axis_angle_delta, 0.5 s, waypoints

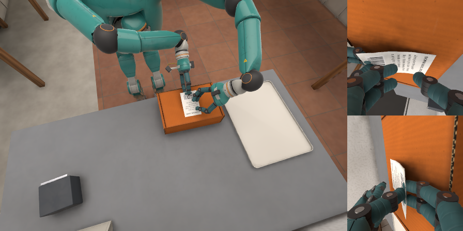R 507 187 113, 85 -5 -53, -53 4 -85, 0, tips 0 -6 144, 12 5 145, -12 5 145. L 581 205 128, -21 -63 -75, 97 -7 -22, 22, tips 0 20 146, 12 -19 147, -12 -19 147. Base. Camera 873 25 753, -39 10 -92, 27 96 -1

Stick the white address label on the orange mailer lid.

right position: -0.1 0.0 -0.1; rotation: 0.37 0.89 0.26 0.1; thumb: 0.0 2.5 -1.6; index: 0.0 -2.2 -1.2; middle: 0.0 -2.0 -1.2
left position: -0.3 -2.5 -2.7; rotation: -0.37 -0.72 0.59 0.2; gripper: 2.2; thumb: 0.0 0.0 0.0; index: 0.0 0.0 0.0; middle: 0.0 0.0 0.0
base: 0.0 0.0 0.0
